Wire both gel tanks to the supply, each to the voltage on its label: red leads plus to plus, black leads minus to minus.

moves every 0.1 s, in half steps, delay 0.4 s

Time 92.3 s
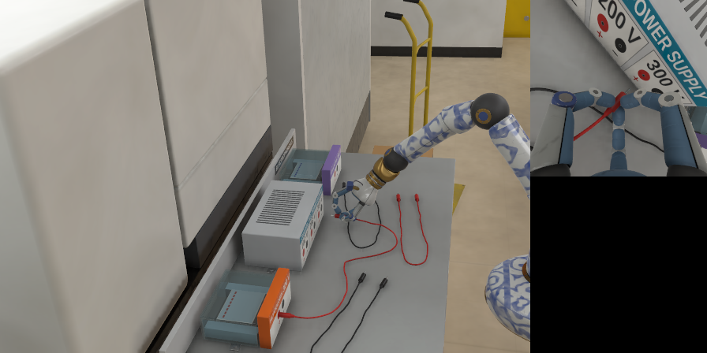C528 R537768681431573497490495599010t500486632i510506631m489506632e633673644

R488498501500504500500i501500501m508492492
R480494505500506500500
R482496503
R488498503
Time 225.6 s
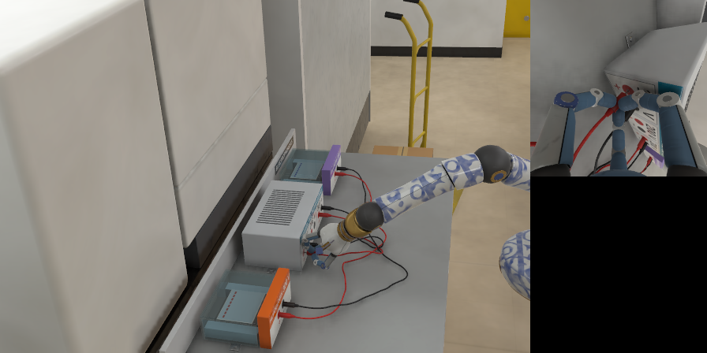C528 R513768634439569540486441580007t500487632i507504628m488507632e627695613

R498500502502500502500t499514489i497498499
Rt499514489
Rt499514489i498498500
hold
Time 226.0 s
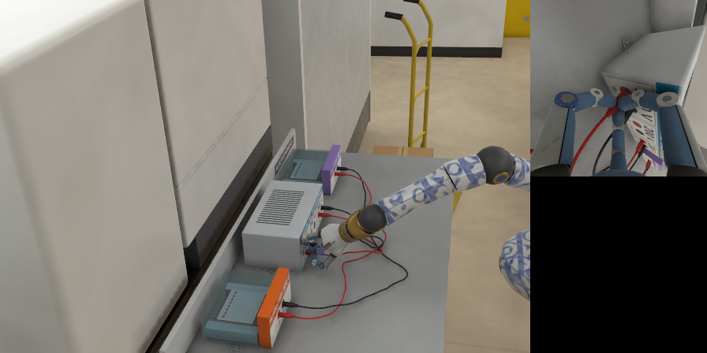C528 R512767634435564539488439579007t500488632i507504629m488507632e628695610

hold
R500500500t499511491i499499500m514489487
Rt500504497i499500500m505496496
R502500500t500499500i501500500m499500500
Rt500498500i501501500
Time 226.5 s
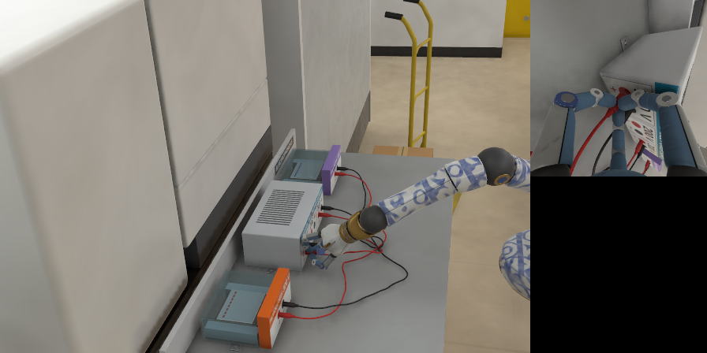C528 R512767634434564540488439578007t500487632i507504629m488507632e628695610

R504500498t500498500i502501500m498500500
R508502499500500502500t500498500i503502500m498501500
R518502493502498506500i502501500
R529502492503496510500m498500499
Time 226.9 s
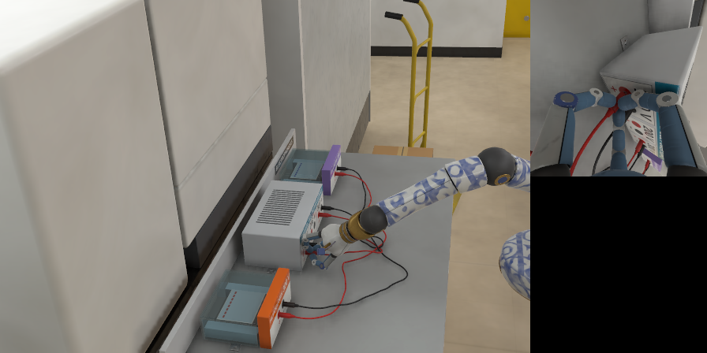C528 R512767634434564540488439578008t500486633i508504629m487508632e628695609

R522500493t500499500i502501502m499500500
Ri503502503m500500501
Ri504503503m501500501
hold
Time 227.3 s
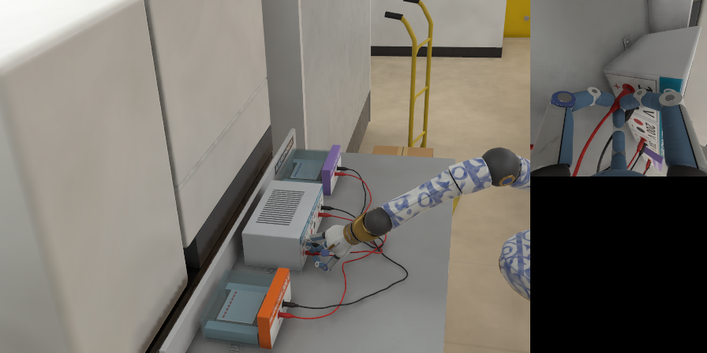C528 R515768633431561540489438577013t500484633i510505629m485509632e630694607

Rt500503500i499500502m502499500
R498500502t500505500i497498501m504498500
R498500502500498502500t500505500m504498500
R498500502t500505500i495497500m505498500
